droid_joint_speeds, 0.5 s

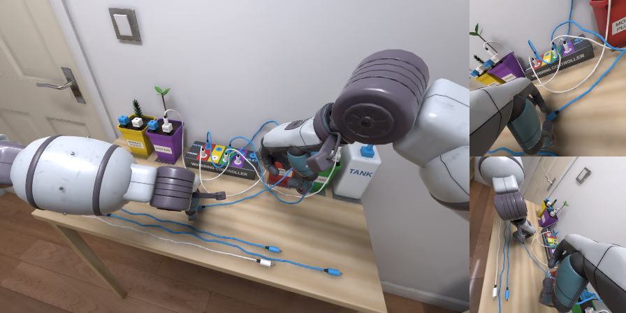R joints 134 46 -77 117 86 -75 19, 677 -55 240, 7 -13 -99, 61 79 -6, 13, tips 24 35 133, 26 82 135, 9 54 93. L joints 140 50 -114 123 53 -80 103, 709 191 9, -1 0 -100, -92 -39 1, 10, tips 24 -37 133, 26 -80 136, 8 -54 93. Torso joints 283. Base. Camera 334 -27 578, 74 18 -65, 25 -97 2

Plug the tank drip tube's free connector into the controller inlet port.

[0.00, 0.00, 0.00, 0.00, 0.00, 0.00, 0.00, 0.89, 0.000, 0.000, 0.000, 0.000, 0.000, 0.000, 0.000, 0.000, 0.000, -0.01, -0.01, -0.03, -0.01, -0.02, 0.02, 0.02, 0.92, 0.000, 0.000, 0.000, 0.000, 0.000, 0.000, 0.000, 0.000, 0.000, 0.002, 0.000, 0.000, 0.000]
